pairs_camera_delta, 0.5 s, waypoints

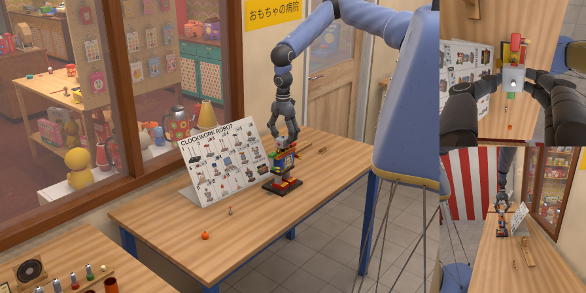R 269 -34 1845, 5 90 43, 71 27 -65, 37, tips 0 -29 176, 15 31 177, -15 30 178. Base. Camera 1000, -5 -91 -42

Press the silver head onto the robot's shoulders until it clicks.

position x=+0 y=+3 z=+4 rotation rx=+0.0 ry=+0.4 rz=+0.4 grip=-14 thumb thumb_x=+0 thumb_y=+27 thumb_z=-11 index index_x=+0 index_y=-21 index_z=-6 middle middle_x=+0 middle_y=-22 middle_z=-8 | base forward=+0 left=+0 turn_left=+0.0
